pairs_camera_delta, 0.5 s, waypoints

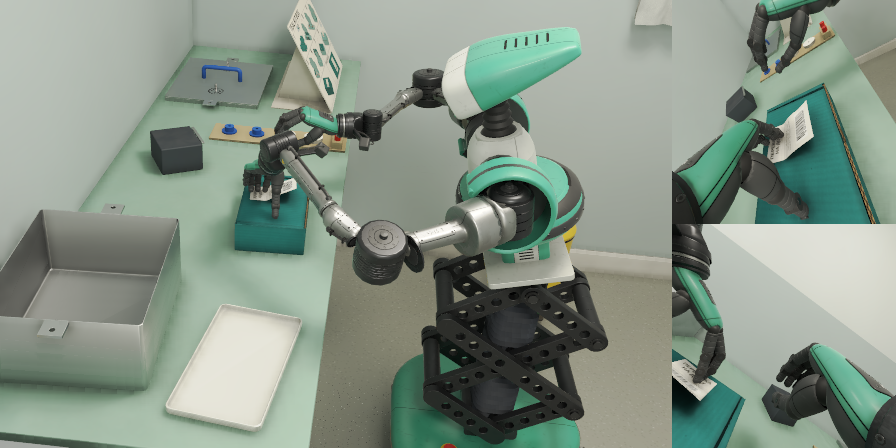R -128 -202 1899, -82 52 23, -56 -66 -50, 15, tips 15 32 125, 21 61 125, 3 62 126, -12 62 122, -28 64 109. L -154 -55 1791, -10 84 54, 32 54 -78, 96, tips 15 11 123, 21 -104 125, 4 -109 124, -13 -105 121, -28 -103 103. Base. Camera 1814, 7 -85 -53

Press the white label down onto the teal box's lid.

R: position x=-28 y=-30 z=+32 rotation rx=+0.5 ry=-0.8 rz=-4.7 grip=-1 thumb thumb_x=+0 thumb_y=+0 thumb_z=+0 index index_x=+0 index_y=+0 index_z=+0 middle middle_x=+0 middle_y=+0 middle_z=+0 little little_x=+0 little_y=+0 little_z=+0 | L: position x=-3 y=+16 z=+6 rotation rx=-3.1 ry=+0.4 rz=-2.2 grip=-9 thumb thumb_x=+0 thumb_y=+0 thumb_z=+0 index index_x=+0 index_y=+0 index_z=+1 middle middle_x=-3 middle_y=+13 middle_z=+4 ring ring_x=+0 ring_y=+0 ring_z=+0 little little_x=+0 little_y=+1 little_z=+1 | base forward=+0 left=+0 turn_left=+0.0
